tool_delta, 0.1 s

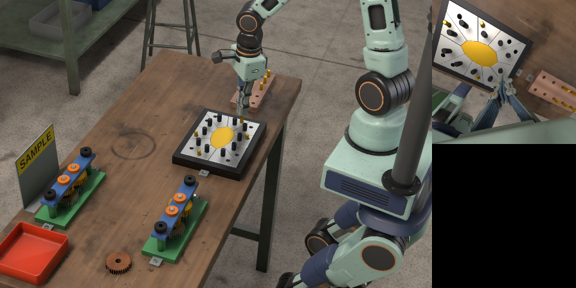R 108 1051 1502, -2 100 2, -38 -3 92, 0. Base. Camera 1126, 2 62 79, 100 -3 0

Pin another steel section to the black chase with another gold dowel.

R499499517501500500500 B500500500
